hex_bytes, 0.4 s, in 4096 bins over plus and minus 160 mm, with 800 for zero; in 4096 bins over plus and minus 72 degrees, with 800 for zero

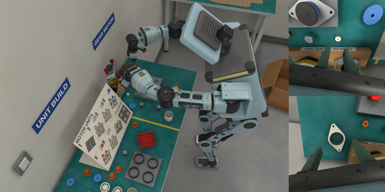R -127 1312 1325, 1 100 0, 1 0 -100, 75. L -167 1314 1083, -18 98 13, -56 0 -83, 31. Base. Camera 1395, -3 79 61, 100 4 0

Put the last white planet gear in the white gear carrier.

800800800800800800517877812A71800800800B7C800800800
